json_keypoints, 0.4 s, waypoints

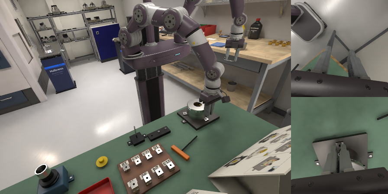R 490 5 925, 1 0 -100, 1 -100 0, 9. L 295 388 1060, -1 0 -100, 78 62 -1, 40. Base. Camera 874 -486 1420, -78 32 -54, 45 89 -12
{"right": {"points": [489.1, 4.8, 1044.7, 489.8, 18.9, 924.7, 490.1, -9.8, 924.8]}, "left": {"points": [296.2, 388.3, 1180.5, 318.9, 407.0, 1060.3, 272.0, 369.5, 1060.6]}, "base": [0.0, 0.0, 0.000]}

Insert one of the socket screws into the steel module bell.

{"right": {"points": [489.1, 4.3, 1019.1, 490.5, 14.1, 899.1, 490.7, -5.9, 899.1]}, "left": {"points": [296.2, 388.4, 1180.4, 318.9, 407.2, 1060.2, 272.0, 369.7, 1060.5]}}
